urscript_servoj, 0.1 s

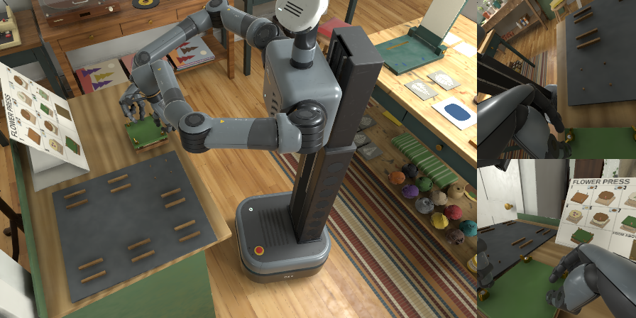R joints 55 75 -65 93 132 -37 -14, 598 -202 62, -20 54 -81, 88 46 9, 3, tips 17 33 123, 25 61 125, 6 44 75, -13 40 67. L joints 89 13 -77 75 105 -101 -142, 491 -112 80, 17 -22 -96, 73 -63 27, 12, tips 16 -14 124, 23 -42 115, 6 -44 75, -13 -40 67. Torso joints 648. Base. Camera 363 832 1046, -10 -62 -78, -99 15 0
servoj([0.9674, 1.3037, -1.1387, 1.6274, 2.3055, -0.6543, -0.2408]) # right
rq_move(247) # right
set_thumb([0.017, 0.033, 0.123]) # right
set_index([0.025, 0.061, 0.125]) # right
set_middle([0.006, 0.044, 0.075]) # right
set_ring([-0.013, 0.040, 0.067]) # right
servoj([1.5584, 0.2191, -1.3454, 1.3039, 1.8296, -1.7566, -2.4810]) # left
rq_move(223) # left
set_thumb([0.016, -0.014, 0.124]) # left
set_index([0.023, -0.042, 0.115]) # left
set_middle([0.006, -0.044, 0.075]) # left
set_ring([-0.013, -0.040, 0.067]) # left
set_torso([0.648])
set_base([0.000, 0.000, 0.0000])

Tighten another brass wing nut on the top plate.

servoj([0.9446, 1.2798, -1.1427, 1.6045, 2.3061, -0.6489, -0.2734]) # right
rq_move(213) # right
set_thumb([0.006, 0.020, 0.124]) # right
servoj([1.5531, 0.2055, -1.3357, 1.2672, 1.8432, -1.7517, -2.4264]) # left
rq_move(222) # left
set_ring([-0.013, -0.040, 0.066]) # left
set_torso([0.647])
set_base([0.000, 0.000, 0.0005])
